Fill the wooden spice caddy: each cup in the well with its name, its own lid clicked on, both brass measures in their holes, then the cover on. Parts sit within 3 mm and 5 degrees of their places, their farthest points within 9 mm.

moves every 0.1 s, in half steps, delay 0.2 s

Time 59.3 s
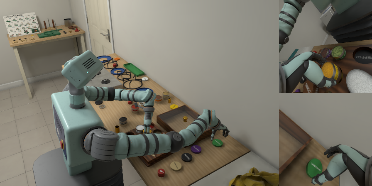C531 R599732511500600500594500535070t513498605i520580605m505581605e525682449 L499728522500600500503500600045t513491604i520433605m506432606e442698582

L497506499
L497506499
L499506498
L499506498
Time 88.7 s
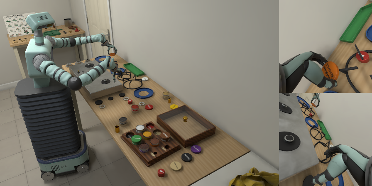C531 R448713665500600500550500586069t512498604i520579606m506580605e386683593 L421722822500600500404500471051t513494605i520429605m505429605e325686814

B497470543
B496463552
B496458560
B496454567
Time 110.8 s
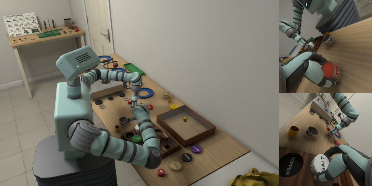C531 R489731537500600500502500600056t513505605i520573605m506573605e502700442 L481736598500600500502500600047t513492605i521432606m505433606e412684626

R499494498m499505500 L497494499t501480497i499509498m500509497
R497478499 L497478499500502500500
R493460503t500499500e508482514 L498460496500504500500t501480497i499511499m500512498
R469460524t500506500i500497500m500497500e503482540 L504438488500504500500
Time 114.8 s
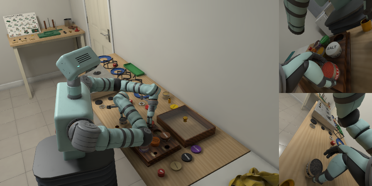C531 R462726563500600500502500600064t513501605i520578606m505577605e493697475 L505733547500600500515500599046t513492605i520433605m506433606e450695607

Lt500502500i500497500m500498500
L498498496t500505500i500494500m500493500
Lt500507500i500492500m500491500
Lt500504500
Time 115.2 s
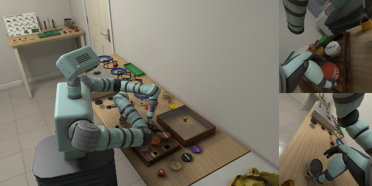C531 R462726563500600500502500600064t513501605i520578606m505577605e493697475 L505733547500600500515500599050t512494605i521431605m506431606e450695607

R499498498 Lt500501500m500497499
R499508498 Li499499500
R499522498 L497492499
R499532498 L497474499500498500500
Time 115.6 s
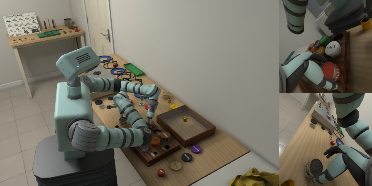C531 R462726563500600500502500600064t513501605i520578606m505577605e493697475 L505734547500600500515500599063t512499605i521423606m506423606e450696607

R499536498t500502500i500498500m500497500 L499456503t500504500i500497500m500496500
R498530496t500508500i500493500m500492500 L498456533500496500500
R498520496t500511500i500489500m500488500 L499462567500494500500i500497500
R499510498t500511500i500489500m500488500 L500476591500494500500
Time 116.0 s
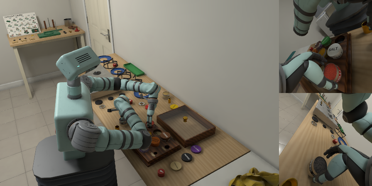C531 R462734563500600500502500600062t513502605i520577606m505576605e491701473 L505728549500600500514500599066t512500605i520422606m506422605e449691610

Rt500509500i500491500m500495500 L500490601500496500500
Rt500502500i499500500m500499500 L499496604500496500500
Rt501510499i499498499m500496498 L498498602502494499500
R498498496t501518498i499494499m500492498 L500496601503494501500
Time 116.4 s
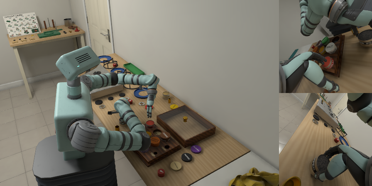C531 R462736563500600500502500600047t513508605i521568606m505567606e491702473 L505724567500600499510501600070t512502605i520420606m506420605e443687615

R498496496t501520497i499492499m500491498 L500496601503494501500
R499478498t501520497i499489499m500489498 L500500601502494499500
R498458496 L499508598502496499500
R501436487 L499526572502496499500
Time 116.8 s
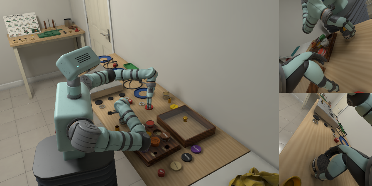C531 R462736563500600500502500600046t513510605i520569605m505568605e491702472 L505724590500600500505501600070t512502605i520420606m506420605e438683620

R507420474 L498538544
R517432446 L499532518
R525454419499498498500 L499518503
R529474406e532498420
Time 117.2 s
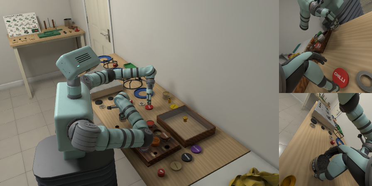C531 R463724560500600500502500600045t513510605i520568605m505567605e495695472 L505730607500600499502501600070t512502605i520420606m506420605e438684619

R531490401
R531500401
R530510408
R520526438
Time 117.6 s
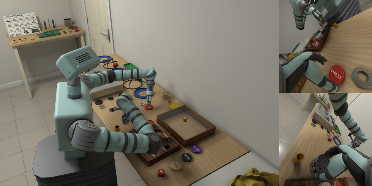C531 R469717541501600500501500600045t513510605i520568605m505567605e503694455 L506732608500600500502500600070t512502605i520420606m506420605e438685619

R509540468
R503532486 L499498498500498500500
R500516496
L497496497
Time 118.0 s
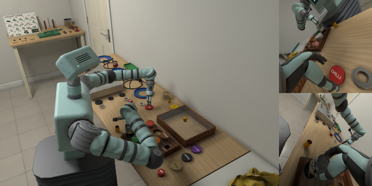C531 R474723528501600500501500600045t513510605i520568605m505567605e503698439 L506732608500600500502500600070t512502605i520420606m506420605e438685619

R497500497
hold
hold
Rt500520497
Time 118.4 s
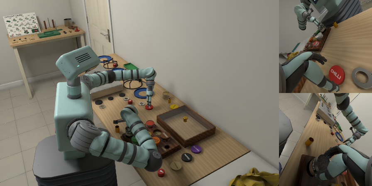C531 R474726527501600500501500600045t513510605i520568605m505567605e502700438 L505732608500600500502500600070t512502605i520420606m506420605e438685619

R499500498
R499504498e493514499
R499506498e492516497
R499508498e495510498
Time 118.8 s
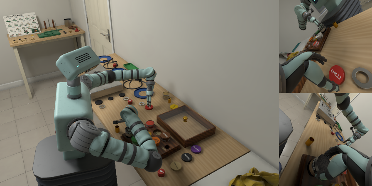C531 R474726527501600499501501600045t512510605i520568605m505567605e502700438 L505732608500600500502500600070t512502605i520420606m506420605e438685619

R497506499e497506497
R497506497
R497506497
R499506498
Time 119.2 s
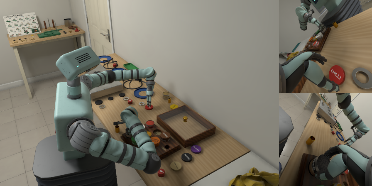C531 R474729527501600500501500600045t512510605i520568605m505567605e500702438 L505732608500600500502500600070t512502605i520420606m506420605e438685619

R499506498
R499506498
R499506498
R498508496t500515498i500493499m500492498
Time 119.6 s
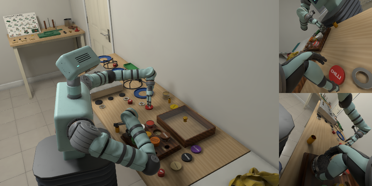C531 R474731527501600500501500600045t512510605i520568605m505567605e500704437 L505732608500600500502500600070t512502605i520420606m506420605e438685619

R498508496t500505500i500498500m500497500
R499506498t500499500i500501500m500501500
R497502499t500499500m500501500
Rt500499500i500502500m500502500
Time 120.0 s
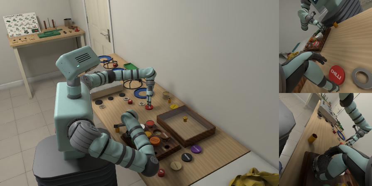C531 R474733527501600500501500600047t512509605i520568605m505568606e499705437 L505732608500600500502500600070t512502605i520420606m506420605e438685619

Rt500498500i500503500m500503500
Rt500495500i500506500m500507500
Rt500494500i500506500m500507500
Rt500496500
L499498498
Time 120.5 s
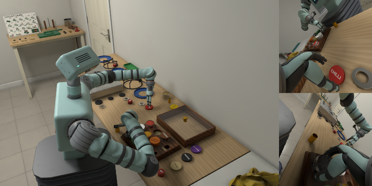C531 R474733527501600499501501600056t512505605i520573605m505573606e498705437 L505732608500600500502500600070t512502605i520420606m506420605e438685619

L499508498
R498494496 L497520497
R498474496500502500500 L497528497
R505456496500506500500t501497500i500504500m500504500 L497532499t500498500i500502500m500503500
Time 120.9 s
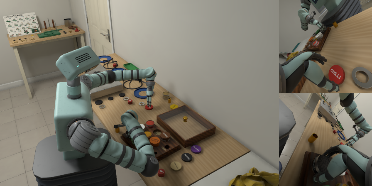C531 R474733527501600500501500600062t512502605i520576605m505576605e498705437 L506733608500600500502500600070t512502605i520420606m506420605e438685619

R535456479500508500500t501496500 L499528498t500492500i500507500m500509500
R564464461503508501500 L498520496t500489500i500511500m500512500
R584478451503508501500t500498500 L498508494t500489500i500511500m500512500
R592492445500508500500e497484430 Lt500491500i500509500m500505500
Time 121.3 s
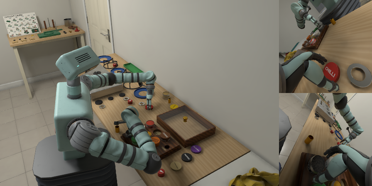C531 R480725524500600500506500600068t513499605i520579605m505580606e502699431 L505741608500600500502500600061t512498605i520424606m506425605e438690617

R594496445499508498500e491488435 Lt500498500i500499500m500501500
R593498447499508498500 Lt501489500i500502500m500504499
R593498447500508500500 Lt501482499i499506500m500508499
R592500445500508500500 L497494499t501480498i499509499m500509498
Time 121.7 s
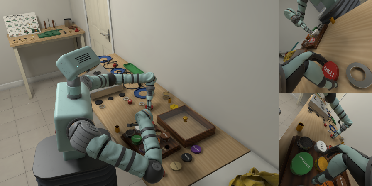C531 R498724514500600500511500599070t513498605i520580605m505580605e501696420 L505742608500600500502500600053t512495605i520429606m506429605e438690617

R594498445499508498500 L499480498500502500500i499510499m500510498
R594498445500510500500 L498460496500504500500t501481498m500511498
R593498447500510500500 L497438488500504500500
R593498447499508498500 L499424477500504500500
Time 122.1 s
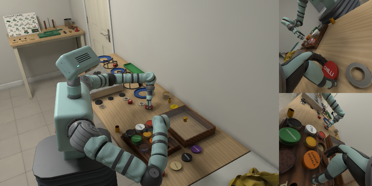C531 R522724501500600500518500598070t513498605i520580605m505580605e499691407 L505740608500600500503500600051t513493605i520429605m506429605e438688618

R592502445499508498500 L497432450500504500500
R587508448499508498500 L497450424500504500500
R566526460499508498500 L498472410500504500500
R544540476500506500500 L498490404498506501500
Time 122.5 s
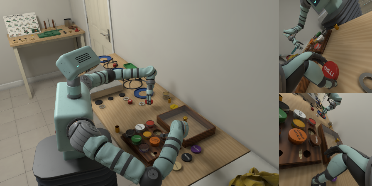C531 R540725491499600500523500597070t513498605i520580605m505580605e499689406 L505727602500600500505500600051t513493605i520429605m506430605e437683620

R521532489500504500500 L497496402498506501500
R503518497 L497498402498504501500
R496506500 L495498403498504501500
L496498400500506500500
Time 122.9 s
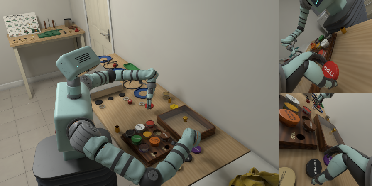C531 R551732484499600501527500596070t513498605i520580605m505580605e499692407 L505723581500600501509499600051t513493605i520429605m506430605e439684618

L497498402
L497498408497504499500
L498502425497504499500
L498508447
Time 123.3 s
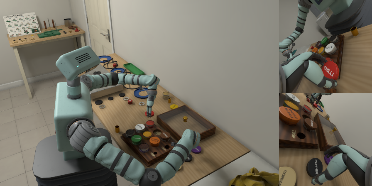C531 R551733484499600500528500596070t513498605i520580605m505580605e498692407 L505724560500600501513499599051t513493605i520429605m506430605e446687613

L497508471500502500500
L497506493
L498504501
L498500501497500499500
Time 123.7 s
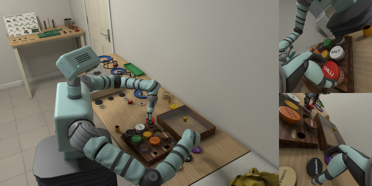C531 R551733484499600500528500596070t513498605i520580605m505580605e498692407 L505725547500600501515499599051t513493605i520429605m506430605e451690609

Lt500480497
hold
hold
hold
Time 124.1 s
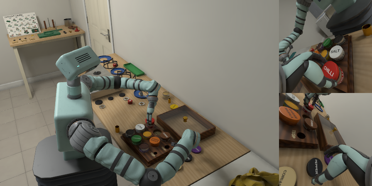C531 R551733484499600500528500596070t513498605i520580605m505580605e498692407 L505726547500600500515500599051t513493605i520429605m506430605e450691609

L496498502
R497496503
hold
L498498501
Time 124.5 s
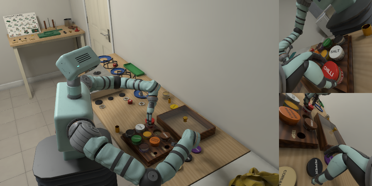C531 R551733484499600500528500596070t513498605i520580605m505580605e498692407 L505726547500600500515500599051t512493604i520429605m506430605e450691609

R497498499
hold
R497502499 L498500501
R497514499e497518508 L500504500
R500526500 L499508498
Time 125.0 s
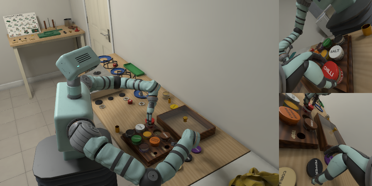C531 R551733485499600500528500596070t513498605i520580605m505580605e498692408 L505727548500600500515500599051t512493604i520429605m506430605e450691609

R500532500 L497510499
R497530499t500505500i500495500m500495500 L498510501t500490500i499505500m500505499
R496524500t500510500i500489500m500489500 L498510501t501500500i500501500m500501500
R498512501t500511500i500488500m500488500 L497506499t500501500i500499500m500499500
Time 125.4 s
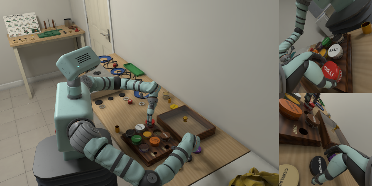C531 R551740485499600500528500596070t513498605i520580605m505580605e497696409 L505729548500600500515500599051t512493604i520429605m506430605e450692608

R498504501t500510500i500490500m500490500 Lt500501500i500498500m500498500
Rt500499500i499500500m500500499 Lt500501500i500497500m500497500
Rt500507500i499498500m500498499 L498498501t500502500i500497500m500497500
Rt501515500i499494500m500495499 Lt500506500i500493500m500493500
Rt501521498i499491499m500491498 Lt500505500
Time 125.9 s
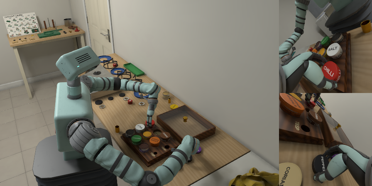C531 R551742485499600501528500596054t513504605i521570605m505570606e496698409 L505731547500600500515500599056t512496604i520427605m506427605e450693608

R497488499t501519498 L497490499500494500500i500496500
R497468499499496498500t501519498i499489499m500490498 L497476499500486500500t500501500
R493444503499494498500 L502466510500476500500t500497500i500501500m500502500
R482424509500494500500 L508464531500468500500t500490501i500504500m500505500
